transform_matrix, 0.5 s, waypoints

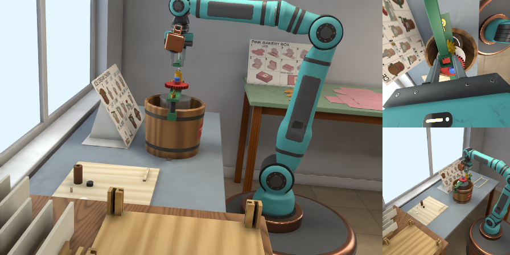R 517 -21 348, 0 0 -100, -99 -14 0, 30. Base. Camera 168 1664 645, 15 -94 -31, -98 -18 8
matrix: 0.138 -0.990 0.001 0.517 -0.990 -0.138 -0.003 -0.021 0.003 0.000 -1.000 0.348; gripper: 0.030
base: 0.000 0.000 0.000

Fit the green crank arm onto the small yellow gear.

matrix: 0.134 -0.991 0.007 0.510 -0.991 -0.134 -0.005 -0.027 0.006 -0.006 -1.000 0.328; gripper: 0.000
